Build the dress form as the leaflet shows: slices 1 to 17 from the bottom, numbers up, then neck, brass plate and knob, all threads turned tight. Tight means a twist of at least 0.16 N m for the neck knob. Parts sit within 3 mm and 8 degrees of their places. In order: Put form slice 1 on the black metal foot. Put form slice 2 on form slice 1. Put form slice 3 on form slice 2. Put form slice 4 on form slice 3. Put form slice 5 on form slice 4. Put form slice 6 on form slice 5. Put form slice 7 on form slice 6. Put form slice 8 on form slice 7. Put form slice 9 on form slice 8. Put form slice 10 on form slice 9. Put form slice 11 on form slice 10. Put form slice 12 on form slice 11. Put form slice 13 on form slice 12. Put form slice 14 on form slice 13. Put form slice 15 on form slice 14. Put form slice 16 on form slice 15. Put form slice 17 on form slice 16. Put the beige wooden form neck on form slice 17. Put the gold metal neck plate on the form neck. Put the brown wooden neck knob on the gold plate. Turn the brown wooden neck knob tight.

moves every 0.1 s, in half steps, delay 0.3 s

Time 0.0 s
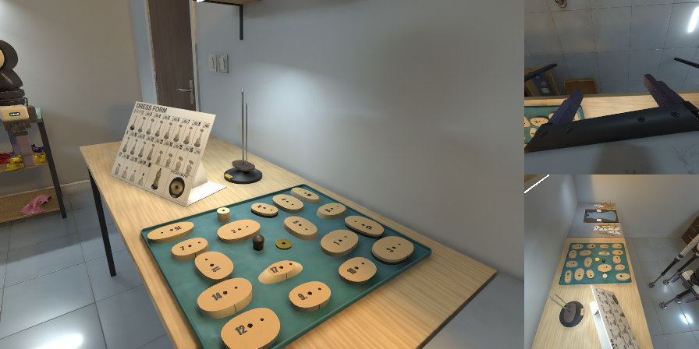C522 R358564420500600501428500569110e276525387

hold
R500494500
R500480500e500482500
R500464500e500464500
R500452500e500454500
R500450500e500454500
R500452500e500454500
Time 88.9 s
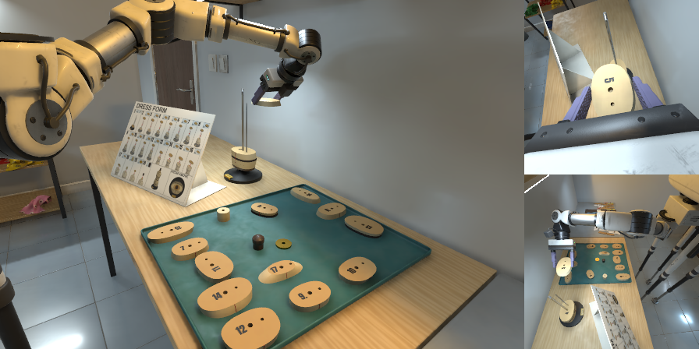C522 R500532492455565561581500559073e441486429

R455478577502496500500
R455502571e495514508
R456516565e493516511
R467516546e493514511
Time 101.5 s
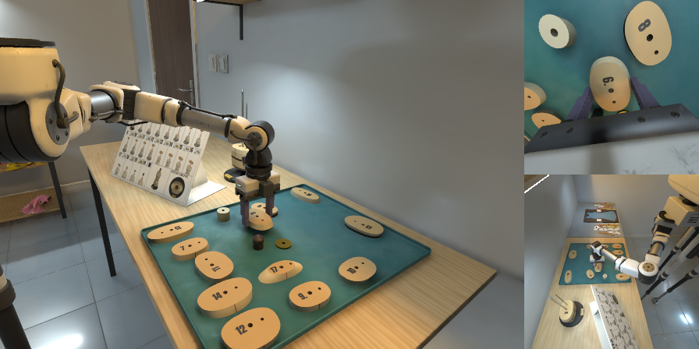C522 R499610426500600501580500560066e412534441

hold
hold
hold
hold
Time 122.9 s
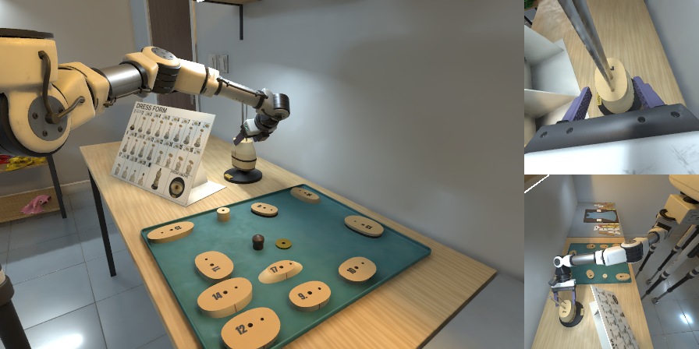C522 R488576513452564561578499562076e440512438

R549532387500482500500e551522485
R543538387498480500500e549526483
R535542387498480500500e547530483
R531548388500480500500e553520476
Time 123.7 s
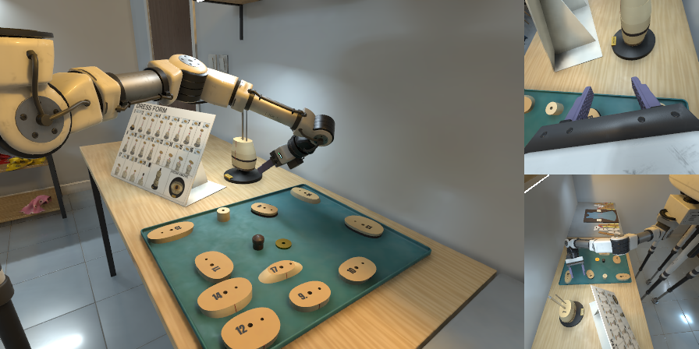C522 R508588466440564549562498578069e461518430

R514528441500488500500e527524482
R508518463500494500500
R505512480500496500500
Re506494496
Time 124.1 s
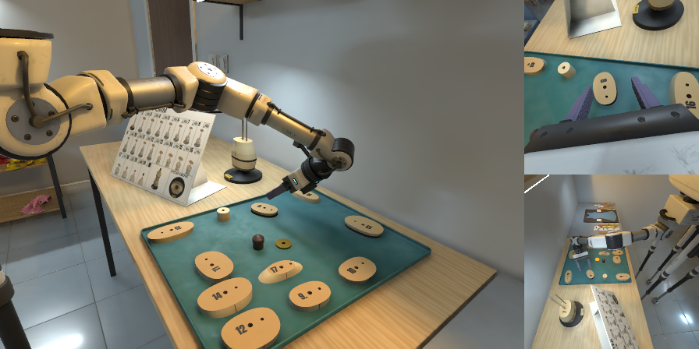C522 R513598447435564541552499585069e470523424

hold
hold
hold
R494504504
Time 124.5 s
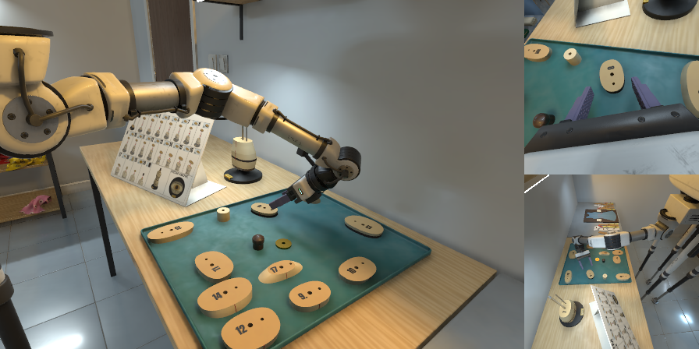C522 R514600443434564539550498587069e471523423

R487510509
R471518516e481498515
R461526523e471498520
R459532523e473506518
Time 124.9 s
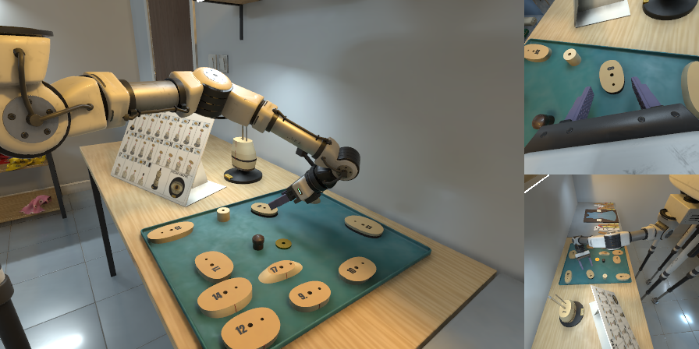C522 R513601444434564539550498587069e470524424

R467536520e477514514
R479530513498500500500e485516509
R486522507e492510505
R494512502
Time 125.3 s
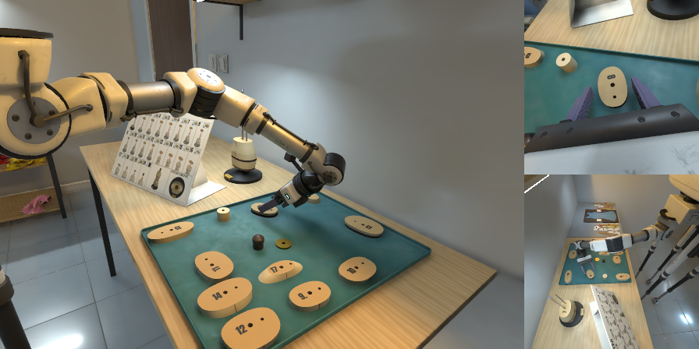C522 R505607448434564539550498587069e465525427

hold
hold
R500500498500500500483
hold
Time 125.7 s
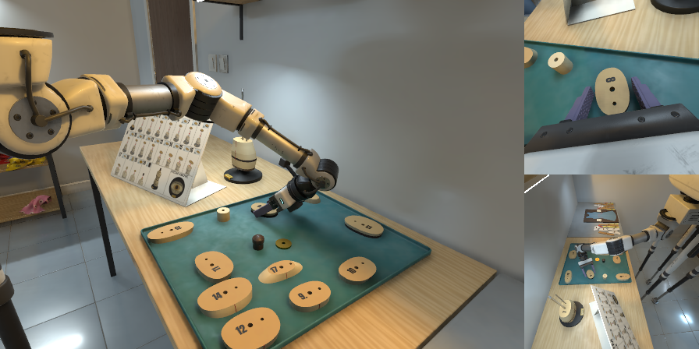C522 R503610449434564539550499587069e464527428

R500500500
hold
hold
hold
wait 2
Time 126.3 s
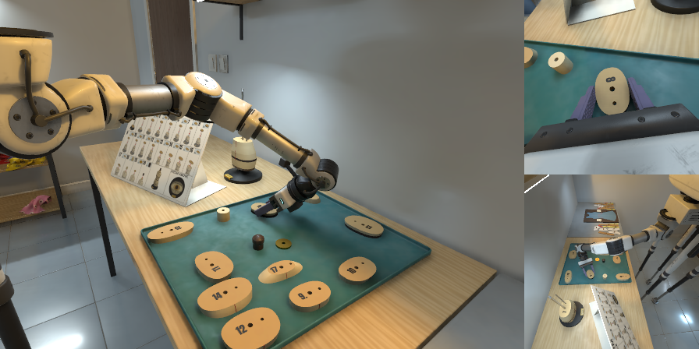C522 R503610449434564539550499587056e464527428

R500488500
R500470502
R497444510500502498500
R493422520500504498500e475440512
R486400537498510498500e461422515
R483386549498514498500e451414513
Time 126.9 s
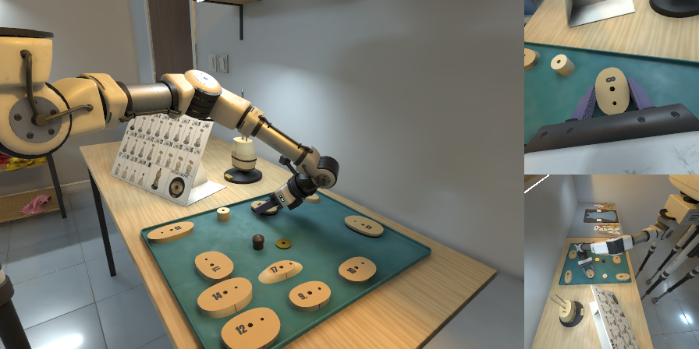C522 R503606450434565539550499587056e462522429

R480382559498516496500e443416512
R480384563498516496500e442420506
R479386570498516498500e444426500
R479388574498516500500e450434495
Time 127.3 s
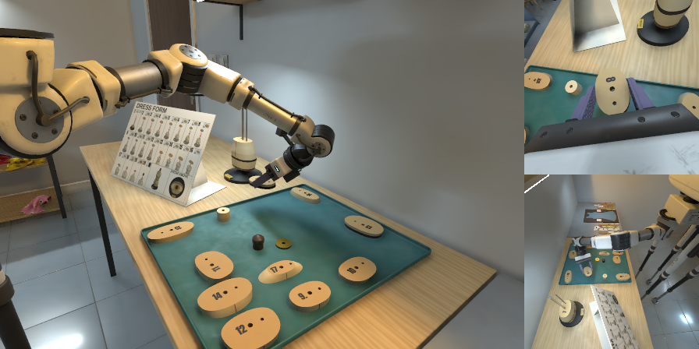C522 R500584458439566544557498582056e452505432

R479390578500514500500e455440491
R477392580502514500500e463444488
R477394582502514502500e469452486
R481394583504512504500e476474494
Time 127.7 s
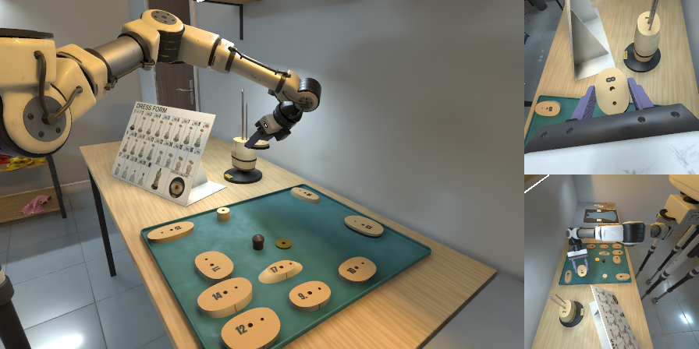C522 R495559473446568549567499575056e441490431

R482398587504512504500e480490499
R480410592504512504500e490492499
R482430591504510502500e498506504
R486454587504508502500e505522510
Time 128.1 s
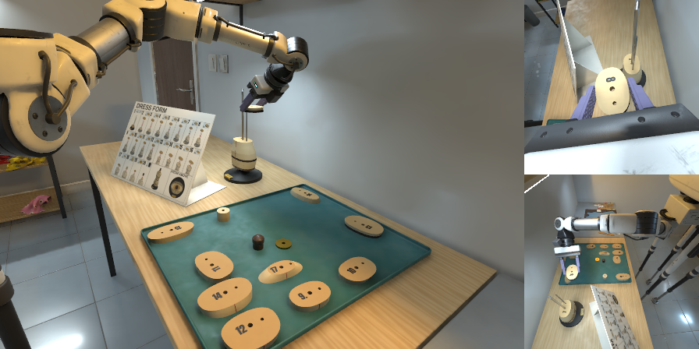C522 R491535491450567555573499568056e435483430

R481488583502508502500
R477508578502506502500
R478516558
R482516533
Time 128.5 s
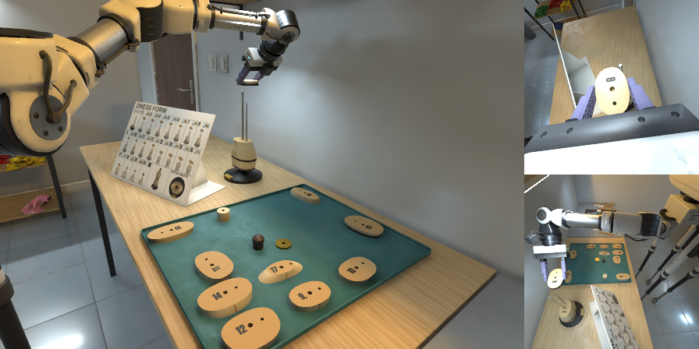C522 R486522510452565560578499563056e436487431

R491512513
hold
R502502500
hold
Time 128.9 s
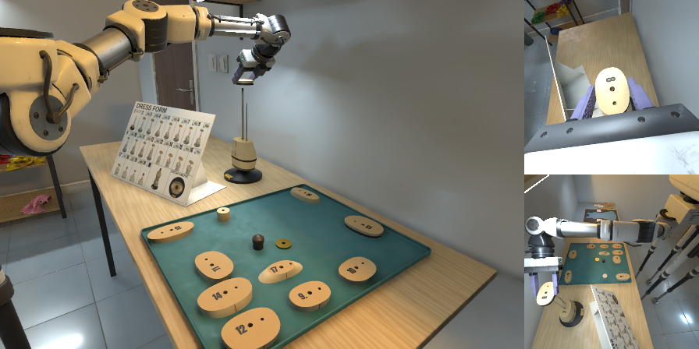C522 R482525521453564561579499562056e435490433

R500502500
R500508500
R500514500
R500518500
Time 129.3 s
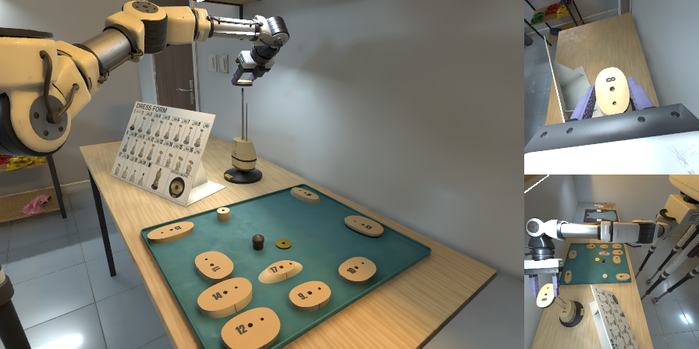C522 R482525521453564561579499561056e436490433

R500520500
R502518498
R502516498
R500512500
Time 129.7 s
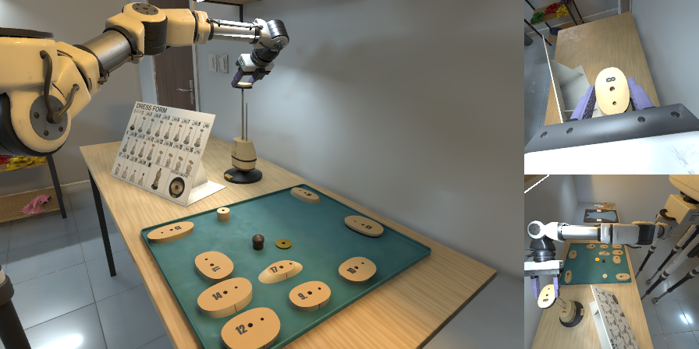C522 R482528521453564561579499562056e435492434

R500508500
R500508500
hold
hold
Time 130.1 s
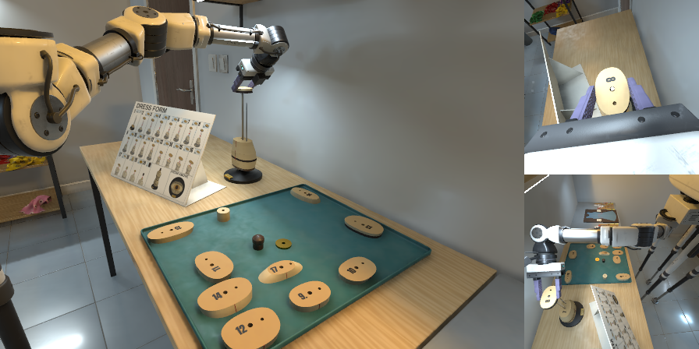C522 R482531521453564561579499561056e435493434

R500500502
R498494502
hold
R500498500
R500504500
R500508500
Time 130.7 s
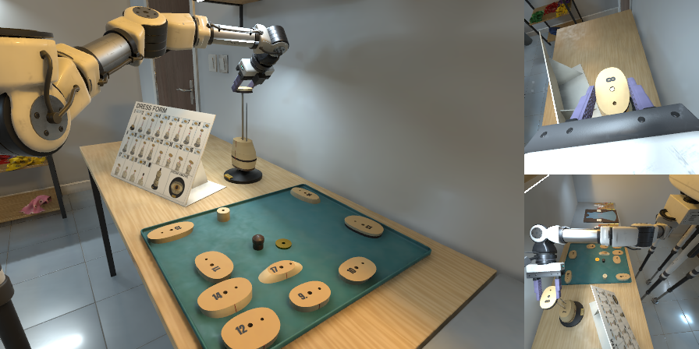C522 R482530521453564561579499562056e435493434

R500508500e500496498
R500508500
hold
hold
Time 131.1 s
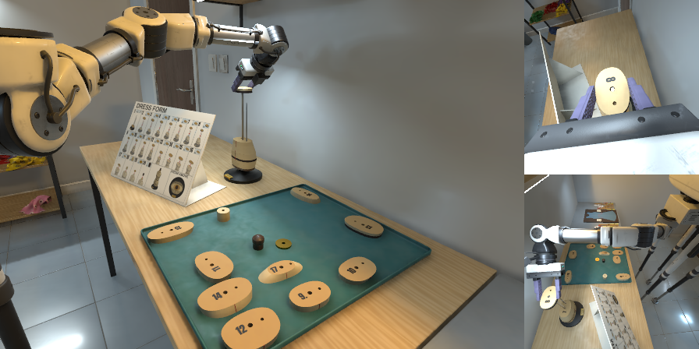C522 R482531521453564561579499561056e435493434

hold
R500510498
R500522498
R500536500
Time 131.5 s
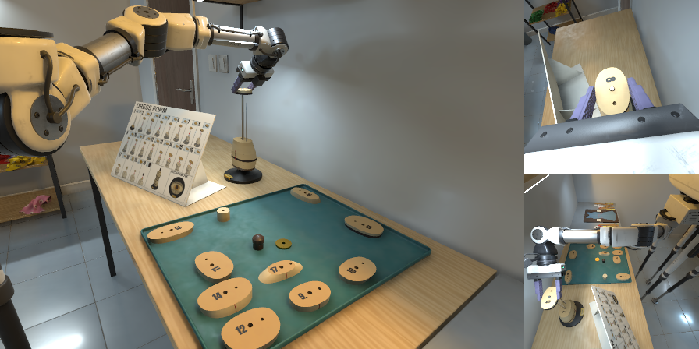C522 R482532521453564561579499561056e435493434

R500546500
R500552500
R500556500
R500574500e496528506
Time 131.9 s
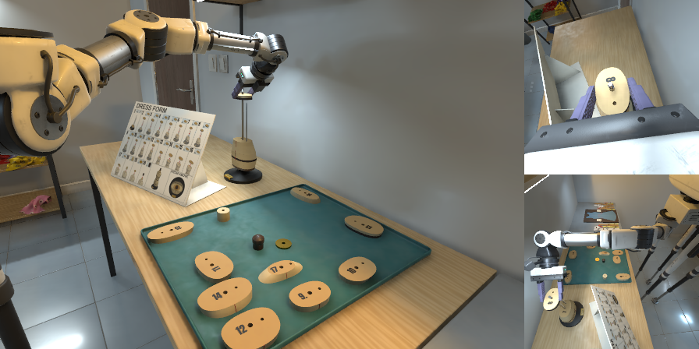C522 R482539521453564561579499561056e434496435

R500590500e501536508
R500596500e503542508
R500592500
R500574500
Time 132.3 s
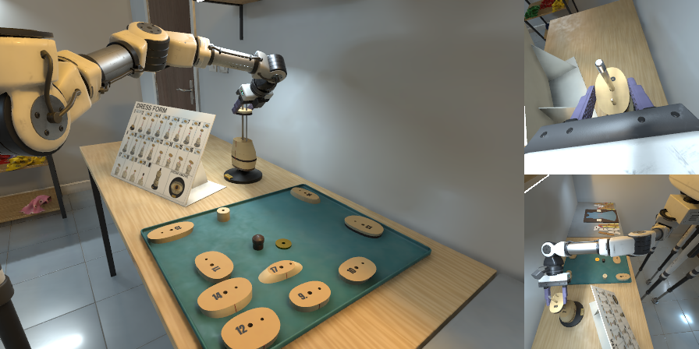C522 R482555521453564561579499561056e434503437

R500554500
R500534498
R500522498
R500510500
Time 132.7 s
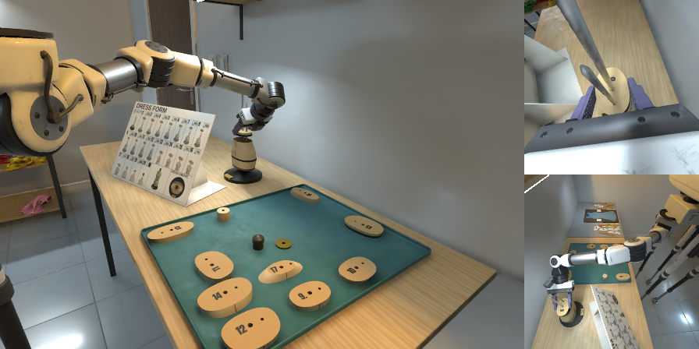C522 R482571521453564561579499562056e435511439

hold
hold
R500502500500500500516
hold
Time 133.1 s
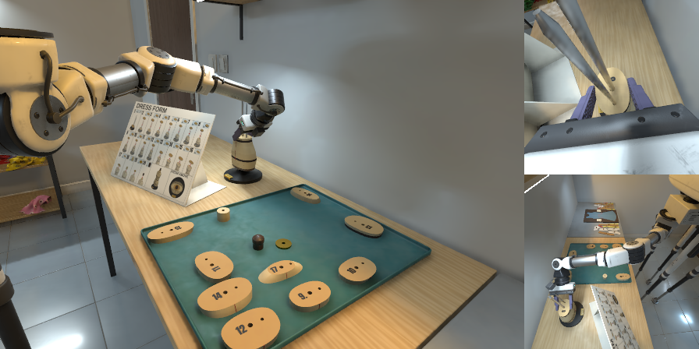C522 R482574521453564561579499561056e436513439

hold
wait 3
R504498494
R511494485
R522492468
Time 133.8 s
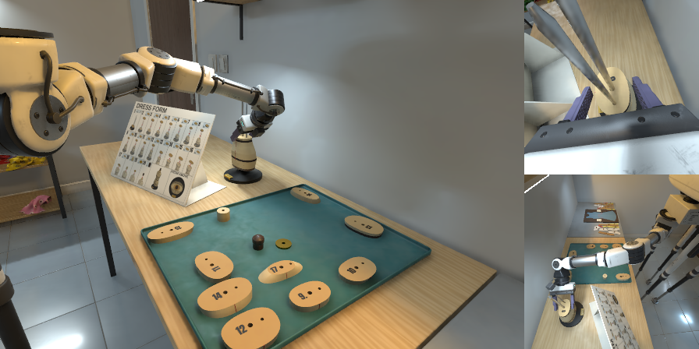C522 R482574521453564561579499561072e436513439

R537490449498498498500e518484495
R547492425496494498494e523480490
R554494402496488496500
R557502388494484494500
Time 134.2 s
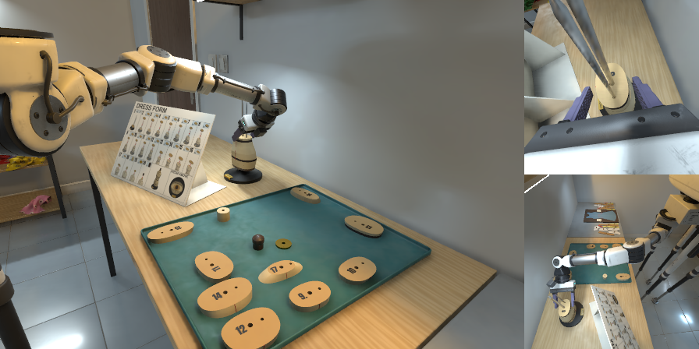C522 R485573516453564561579499562072e437511438

R552508380491478491500
R548516375489474491500e537510490
R544520373489470491500e545494483
R544522373489468491500e553480476
